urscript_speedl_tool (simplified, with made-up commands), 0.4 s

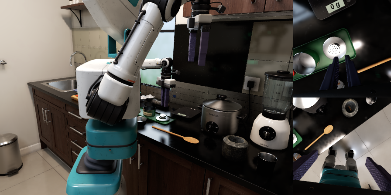R 200 79 797, 0 100 0, 6 0 -100, 128. L 121 390 1160, 0 100 -1, 56 0 -83, 17. Base. Camera 511, 1 29 96, 100 -2 0

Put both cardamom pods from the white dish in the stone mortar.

right: speedl(in_tool([0.000, 0.000, 0.000, 0.00, 0.00, 0.00]), a=5)
right: rq_move(0)
left: speedl(in_tool([0.030, -0.279, 0.001, -0.02, 0.00, -0.02]), a=5)
left: rq_move(220)
set_base([0.000, 0.000, 0.000])
